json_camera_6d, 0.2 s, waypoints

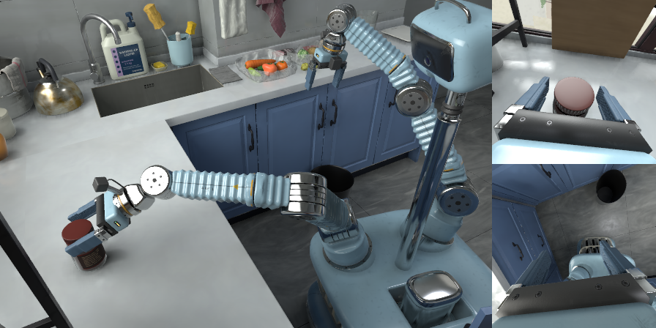R 256 -268 1228, -11 72 68, 94 -15 31, 94. L -382 156 819, -86 51 1, -32 -55 77, 90. Camera 695, -5 -80 -60
{"right": {"position": [0.256, -0.268, 1.228], "rotation": [-0.324, -0.674, 0.663, 0.939, -0.146, 0.310], "gripper": 0.094}, "left": {"position": [-0.382, 0.156, 0.819], "rotation": [-0.398, -0.660, -0.638, -0.317, -0.553, 0.770], "gripper": 0.090}}

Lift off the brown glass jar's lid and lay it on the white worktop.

{"right": {"position": [0.256, -0.268, 1.228], "rotation": [-0.322, -0.677, 0.662, 0.940, -0.144, 0.311], "gripper": 0.094}, "left": {"position": [-0.380, 0.140, 0.811], "rotation": [-0.522, -0.579, -0.626, -0.308, -0.556, 0.772], "gripper": 0.090}}
